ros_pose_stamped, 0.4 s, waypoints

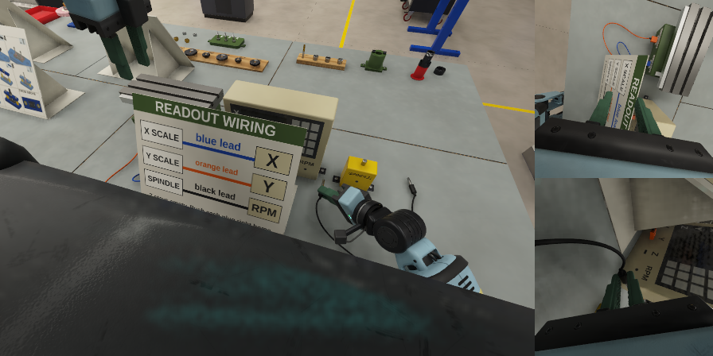R 444 -26 57, 55 69 -47, -1 57 82, 13. L 396 375 368, 1 16 -99, 100 0 1, 40. Base. Head 18 54. Camera 80 23 574, 57 18 -80, 30 -95 0
right_pose: {position: {x: 0.4438, y: -0.0262, z: 0.0569}, orientation: {x: 0.130, y: 0.848, z: 0.447, w: 0.253}}
right_gripper: {position: 0.0127}
left_pose: {position: {x: 0.3956, y: 0.3747, z: 0.3681}, orientation: {x: -0.706, y: -0.704, z: -0.058, w: 0.053}}
left_gripper: {position: 0.0399}
base: {forward: 0.0000, left: 0.0000, turn_left: 0.000}
head: {pan: 0.305, tilt: 0.934}

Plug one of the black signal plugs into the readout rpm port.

right_pose: {position: {x: 0.4446, y: -0.0257, z: 0.0504}, orientation: {x: 0.130, y: 0.849, z: 0.445, w: 0.253}}
right_gripper: {position: 0.0001}
left_pose: {position: {x: 0.3957, y: 0.3744, z: 0.3680}, orientation: {x: -0.706, y: -0.704, z: -0.058, w: 0.053}}
base: {forward: -0.0001, left: 0.0001, turn_left: 0.000}
